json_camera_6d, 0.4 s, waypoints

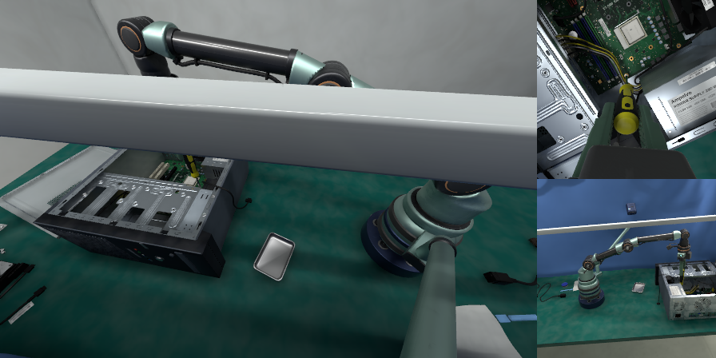R -210 -70 457, -4 67 74, 71 -50 49, 25. Camera 1256, 0 -68 -74
{"arm": {"position": [-0.210, -0.070, 0.457], "rotation": [-0.702, -0.548, 0.454, 0.711, -0.503, 0.492], "gripper": 0.025}}

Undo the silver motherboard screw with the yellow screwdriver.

{"arm": {"position": [-0.209, -0.070, 0.456], "rotation": [0.138, -0.729, 0.670, 0.989, 0.133, -0.059], "gripper": 0.016}}
